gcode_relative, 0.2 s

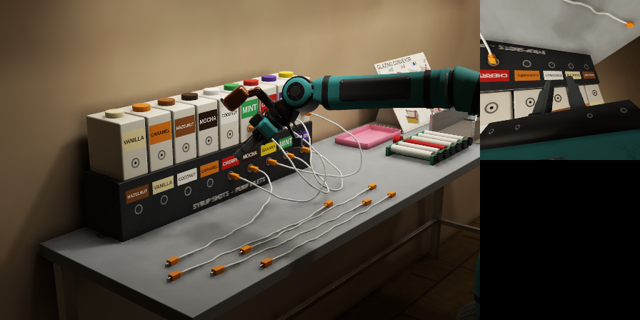R 690 116 198, 65 31 -70, -41 91 3, 25. Camera -175 1549 700, 49 -82 -30, -86 -51 -2

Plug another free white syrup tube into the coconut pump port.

G91 G1 X-14.4 Y55.5 Z-11.9 A0.8 B-0.9 C9.4 S24.8
